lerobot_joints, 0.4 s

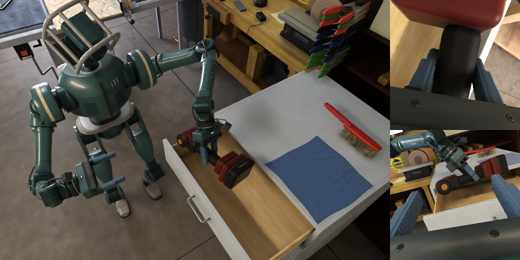R joints 49 25 -13 94 -67 70 -42, 510 -86 1215, 10 99 7, 100 -10 -1, 92. L joints -54 132 60 94 -80 56 62, 586 236 1104, 51 -17 -84, 22 -92 32, 44. Torso joints 397. Camera 1069 -119 2012, -54 32 -78, 53 85 -1
{"right_j1.pos": 48.7, "right_j2.pos": 25.1, "right_j3.pos": -13.2, "right_j4.pos": 94.4, "right_j5.pos": -66.7, "right_j6.pos": 69.7, "right_j7.pos": -42.4, "right_grip.pos": 84, "left_j1.pos": -54.3, "left_j2.pos": 132.1, "left_j3.pos": 59.8, "left_j4.pos": 94.4, "left_j5.pos": -80.5, "left_j6.pos": 56.2, "left_j7.pos": 61.7, "left_grip.pos": 40, "t1.pos": 397.0}

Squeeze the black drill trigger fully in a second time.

{"right_j1.pos": 48.4, "right_j2.pos": 25.2, "right_j3.pos": -13.0, "right_j4.pos": 94.7, "right_j5.pos": -66.7, "right_j6.pos": 69.7, "right_j7.pos": -42.4, "right_grip.pos": 84, "left_j1.pos": -54.5, "left_j2.pos": 131.9, "left_j3.pos": 50.1, "left_j4.pos": 96.7, "left_j5.pos": -83.1, "left_j6.pos": 47.4, "left_j7.pos": 62.5, "left_grip.pos": 31, "t1.pos": 398.2}
